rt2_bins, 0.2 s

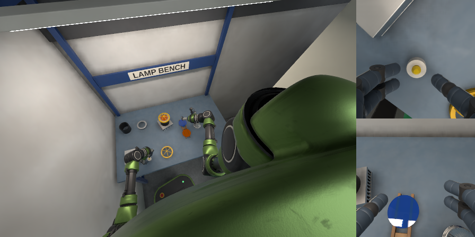R 543 -380 132, 73 -5 -68, -7 -100 0, 74, tips 0 -46 145, 12 46 146, -12 46 146. L 399 53 49, -2 3 -100, 44 -90 -3, 41, tips 0 30 146, 12 -28 146, -12 -28 146. Base. Camera 92 -35 987, 46 -26 -85, -49 -87 0

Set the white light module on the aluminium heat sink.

0 128 128 128 128 128 128 104 128 128 128 128 128 128 128 128 128 129 127 116 128 128 128 172 128 128 128 128 128 128 128 128 128 128 128 128
